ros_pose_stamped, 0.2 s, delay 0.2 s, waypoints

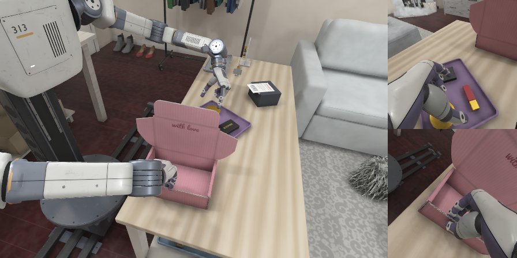R 556 -89 59, 0 -1 -100, -29 96 -1, 0, tips 16 39 124, 21 53 125, 4 52 125, -13 51 122, -28 50 109. L 539 358 97, -22 -49 -85, -91 41 0, 60, tips 15 4 124, 16 -97 125, 6 -44 74, -10 -40 66, -22 -39 59. Base. Camera 786 -385 638, -29 68 -68, 90 44 6
right_pose: {position: {x: 0.5560, y: -0.0892, z: 0.0587}, orientation: {x: 0.145, y: -0.989, z: 0.005, w: 0.002}}
right_gripper: {position: 0.0000}
right_thumb: {thumb_x: 0.0156, thumb_y: 0.0393, thumb_z: 0.1239}
right_index: {index_x: 0.0211, index_y: 0.0527, index_z: 0.1250}
right_middle: {middle_x: 0.0040, middle_y: 0.0521, middle_z: 0.1248}
right_ring: {ring_x: -0.0127, ring_y: 0.0510, ring_z: 0.1217}
right_little: {little_x: -0.0280, little_y: 0.0498, little_z: 0.1095}
left_pose: {position: {x: 0.5386, y: 0.3577, z: 0.0973}, orientation: {x: 0.522, y: -0.807, z: 0.150, w: 0.233}}
left_gripper: {position: 0.0596}
left_thumb: {thumb_x: 0.0152, thumb_y: 0.0040, thumb_z: 0.1241}
left_index: {index_x: 0.0156, index_y: -0.0974, index_z: 0.1251}
left_middle: {middle_x: 0.0059, middle_y: -0.0438, middle_z: 0.0742}
left_ring: {ring_x: -0.0100, ring_y: -0.0401, ring_z: 0.0662}
left_little: {little_x: -0.0217, little_y: -0.0392, little_z: 0.0594}
base: {forward: 0.0000, left: 0.0000, turn_left: 0.000}

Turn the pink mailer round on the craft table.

right_pose: {position: {x: 0.5338, y: -0.0779, z: 0.0587}, orientation: {x: -0.013, y: -1.000, z: 0.005, w: -0.001}}
right_thumb: {thumb_x: 0.0172, thumb_y: 0.0558, thumb_z: 0.1170}
right_index: {index_x: 0.0203, index_y: 0.0449, index_z: 0.1219}
right_middle: {middle_x: 0.0046, middle_y: 0.0492, middle_z: 0.1228}
right_ring: {ring_x: -0.0121, ring_y: 0.0483, ring_z: 0.1207}
right_little: {little_x: -0.0277, little_y: 0.0513, little_z: 0.1094}
left_pose: {position: {x: 0.5385, y: 0.3574, z: 0.0968}, orientation: {x: 0.522, y: -0.807, z: 0.150, w: 0.233}}
left_gripper: {position: 0.0595}
left_thumb: {thumb_x: 0.0152, thumb_y: 0.0042, thumb_z: 0.1241}
left_index: {index_x: 0.0156, index_y: -0.0975, index_z: 0.1250}
left_middle: {middle_x: 0.0060, middle_y: -0.0439, middle_z: 0.0742}
left_little: {little_x: -0.0215, little_y: -0.0392, little_z: 0.0595}
base: {forward: 0.0001, left: -0.0003, turn_left: 0.000}
